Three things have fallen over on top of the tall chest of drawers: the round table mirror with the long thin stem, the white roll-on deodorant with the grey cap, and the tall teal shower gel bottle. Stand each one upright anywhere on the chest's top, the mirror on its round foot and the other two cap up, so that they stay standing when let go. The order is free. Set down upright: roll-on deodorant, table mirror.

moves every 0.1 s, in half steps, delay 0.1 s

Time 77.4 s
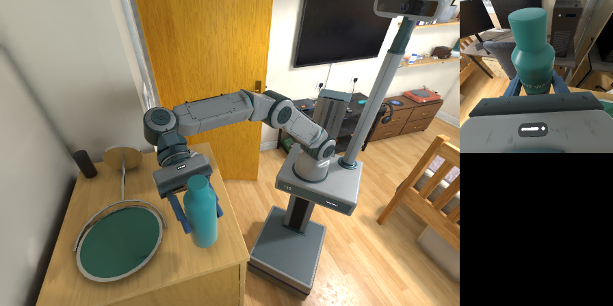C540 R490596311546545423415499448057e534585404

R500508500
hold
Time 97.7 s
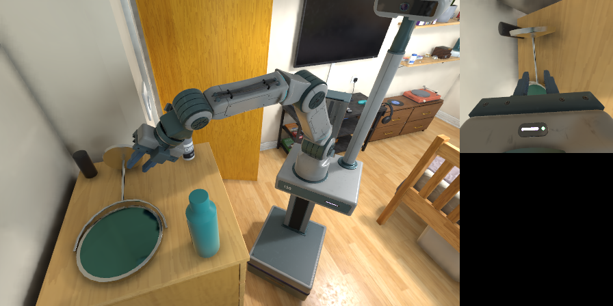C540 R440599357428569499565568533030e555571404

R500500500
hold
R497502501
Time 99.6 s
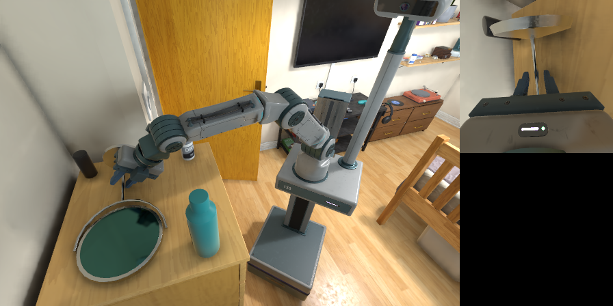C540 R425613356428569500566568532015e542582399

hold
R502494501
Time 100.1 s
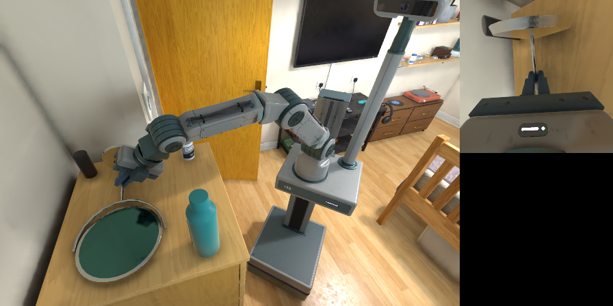C540 R425612355429570499566568532007e543582399

R530444480463502506500
R526442476454506506500
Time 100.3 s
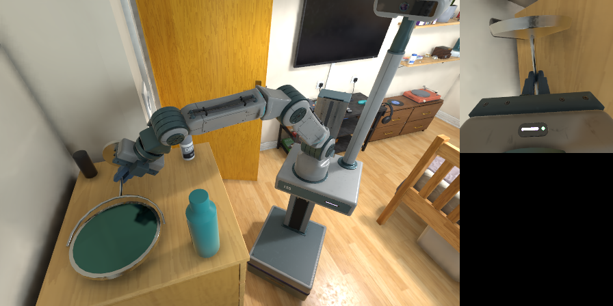C540 R428606354427568492565573522007e547577402

R517440475452508505500
R511442474450508504500
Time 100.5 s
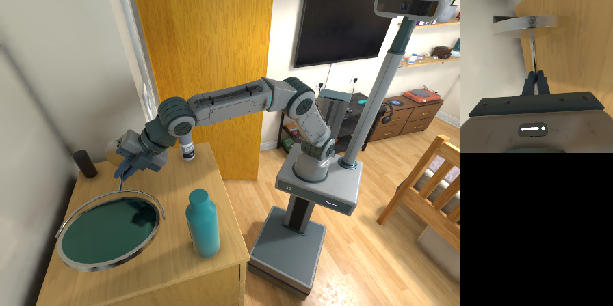C540 R430601352426565484564576511007e549575404

R510444478448510504500
R510450482446514503500
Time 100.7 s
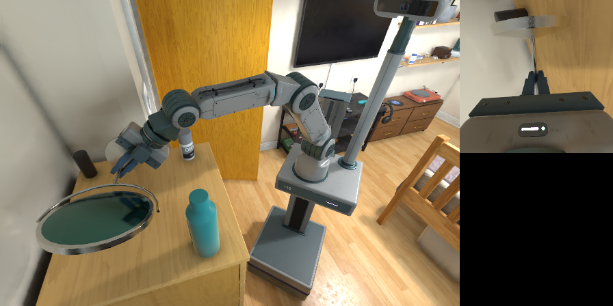C540 R431594348424559472563577490007e552571408

R508456486446514503500
R509468489447516501500
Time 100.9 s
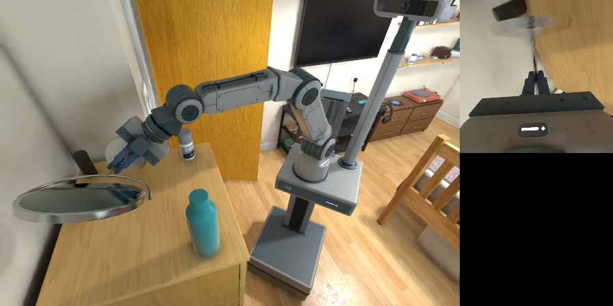C540 R431590347422553466562574475007e553570408

R509478495447518501500
R509488500446520503500
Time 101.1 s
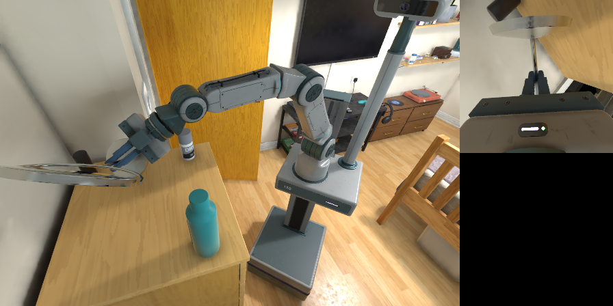C540 R432587345420545460560568457007e556568410

R510496502446520503500
R509502504449520502500
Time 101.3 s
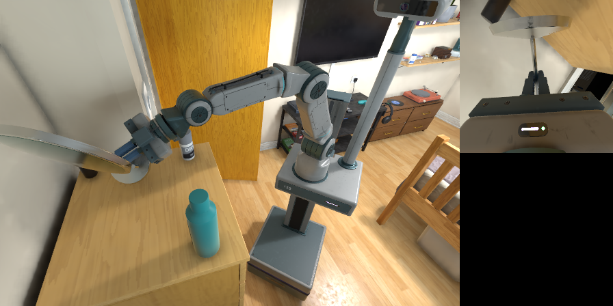C540 R433586345416534458554554435007e561566410

R507506505449522502500
R505512504449522502500
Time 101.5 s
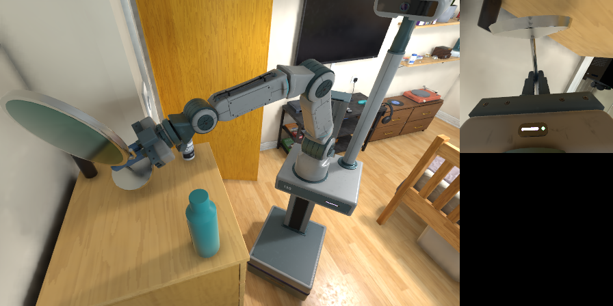C540 R434587346413525458549540422007e564566408

R502514505451522503500e511504481
R499516508457520503500e500504491
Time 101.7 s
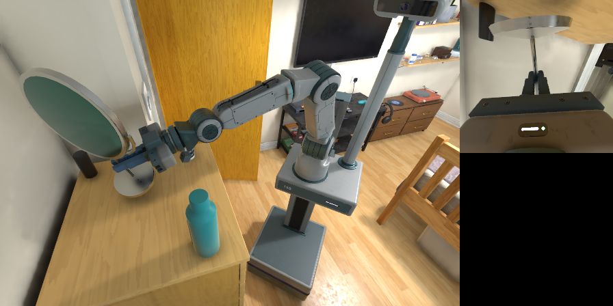C540 R434588346410518460543527414007e565566406

R499520513466518503500e496506489
R503522503475512502500e496506489
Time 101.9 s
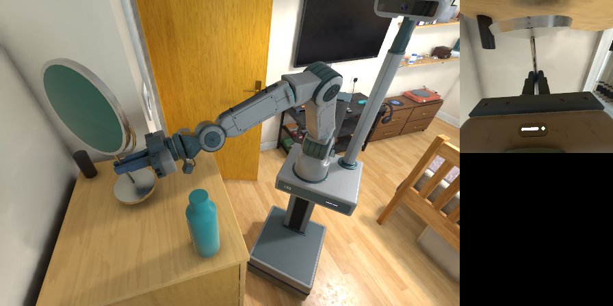C540 R434590347407511465536512408007e565566405

R502520501484508502500
R501510503
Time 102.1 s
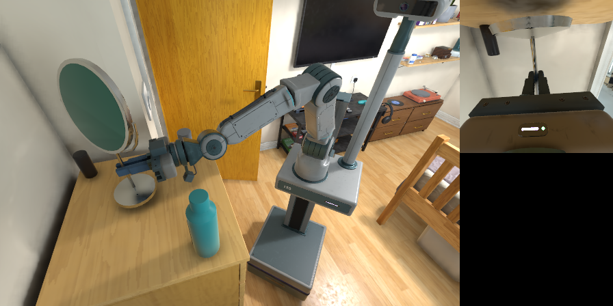C540 R434592347405506469532503405007e565567404

R501502503498502499500
R501496503
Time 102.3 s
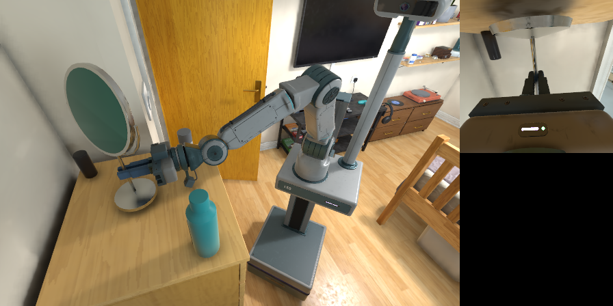C540 R434594347405505470530500405007e564567404

hold
hold
